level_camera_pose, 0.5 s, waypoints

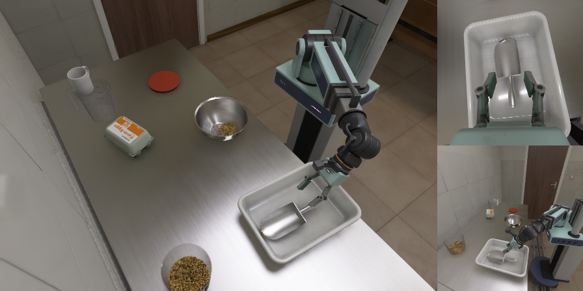R 279 859 463, -55 79 -28, -38 6 92, 55. Base. Camera 990, 0 79 61, 100 0 0
R570715366445579472462506592055 B500500500

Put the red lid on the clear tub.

R537714373456588483543537582055
